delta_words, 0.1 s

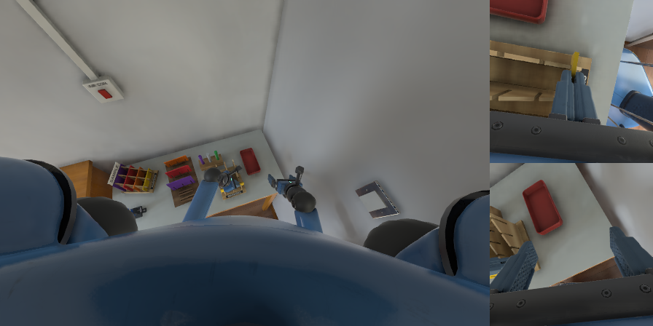R 168 721 273, -14 73 67, 99 16 4, 94. L -44 838 280, 40 91 14, 34 0 -94, 4. Base. Camera 924, 0 90 44, 100 0 0

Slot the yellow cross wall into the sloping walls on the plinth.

R right 0 L down 5 near 1 tipaway 0 close 4 B500500500
